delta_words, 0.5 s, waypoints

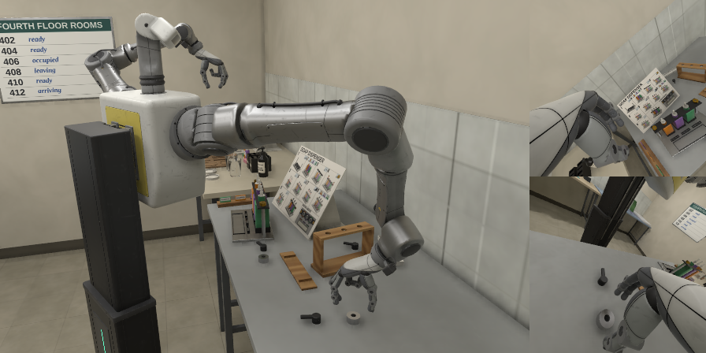R 214 644 948, 0 100 0, -85 0 53, 73, tips 11 6 134, 26 95 136, 7 95 135, -11 44 71. L -214 144 1768, 0 100 0, -99 0 -10, 33, tips 14 -26 134, 25 -75 136, 7 -75 135, -11 -44 71. Base. Camera 1550, -1 30 96, 100 3 0

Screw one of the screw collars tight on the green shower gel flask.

R right 2 down 24 away 2 tipnear 1 ccw 1 close 8t501504500i500496500m500495500r500500500 L right 0 tipaway 0t500501500i500500500m500499500r500500500 B500500500
